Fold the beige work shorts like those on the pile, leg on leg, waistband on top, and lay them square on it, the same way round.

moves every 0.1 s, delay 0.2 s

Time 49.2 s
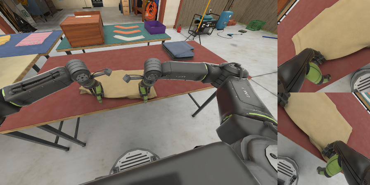C550 R509608329508594467477534591045t515517625i521576625m504577625r487577622l473579609e587559319 L447608328509594467523466409046t515484625i521423625m504424625r488423622l472421609e388559274 E486550

hold
Ri500501500
R501496500 L499496499e499494500
R502489499501500500500 L499489499501500500500
R503482500503500500500 L497481498502500501500
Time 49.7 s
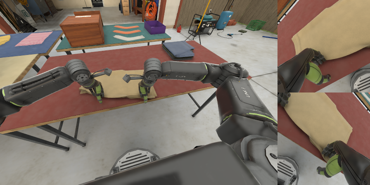C550 R509608329508594467477534591045t515517625i521576625m504577625r487577622l473579609e587559319 L447608328509594467523466409046t515484625i521423625m504424625r488423622l472421609e388559273 E486550

R505477501503500501500 L494477498503500501500
R507476504503500501500 L490476500503500501500
R510476507504500501500 L485476503504500501500
R513477510504500501500 L479477505504500501500
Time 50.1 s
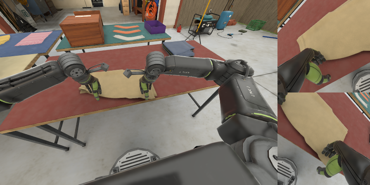C550 R510600330507595470476531592045t515517625i521577625m504577625r487577622l473579609e588556319 L445600328508595470524469408046t515484625i521423625m504424625r488423622l472421609e387555272 E486550

R515478513504500501500 L473478507504500501500
R518481517504500501500 L468481509504500501500
R520484521504500501500 L464483511504500501500
R522486523504500501500 L461486513504500501500
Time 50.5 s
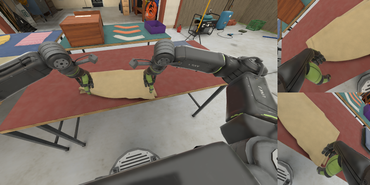C550 R515592335506597475476526594045t515517625i521577625m504577625r487577622l473579609e593552316 L437592331506597475524474406046t515484625i521423625m504424625r488423622l472421609e383551268 E486550

R523489523504500501500 L459489514504500501500
R521492523 L460492514503500501500e493495488
R520494521502500500500 L464494513503500501500e494496490
R515496516502500500500 L473496510
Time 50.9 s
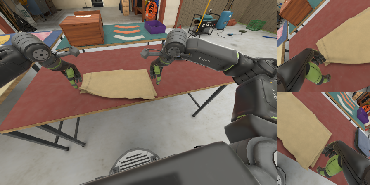C550 R526586346505598481475520595045t515517625i521577625m504577625r487577622l473579609e600550311 L418586338505598481524480405046t515484625i521423625m504424625r488423622l472421609e379550262 E486550

L486498504
R502500501
R500499499501500500500
L501499499
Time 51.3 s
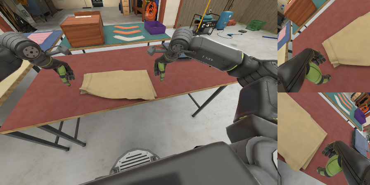C550 R531586351505598482475518595045t515517625i521577625m504577625r487577622l473579609e604551309 L409586341504598483524482405046t515484625i521423625m504424625r488423622l472421609e377550259 E486550

hold
hold
L504504505499500500500
L506509511498500499500
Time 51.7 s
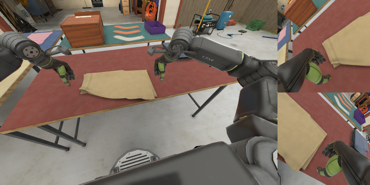C550 R530586352505598483475517595045t515517625i521577625m504577625r487577622l473579609e604551309 L409586341504598483524482405046t515484625i521423625m504424625r488423622l472421609e377550259 E486550

L508514514496500499500
L508517515495500499500
L508521514495500499500
L507524511495500499500
